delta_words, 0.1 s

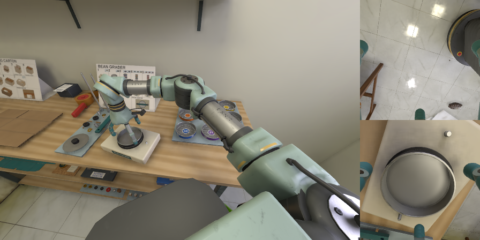R -247 441 389, 0 100 0, -38 0 -93, 130, tips 0 -77 147, 63 35 147, -62 34 147. L -575 330 -53, 0 100 0, 75 0 66, 142, tips 0 82 147, 71 -41 147, -71 -41 147. Base. Head -23 43. Camera 544, 0 68 73, 100 0 0

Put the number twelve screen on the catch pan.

R right 36 up 27 away 7 tipaway 0 open 5t500500500i503502500m496503500 L right 0 B500500500
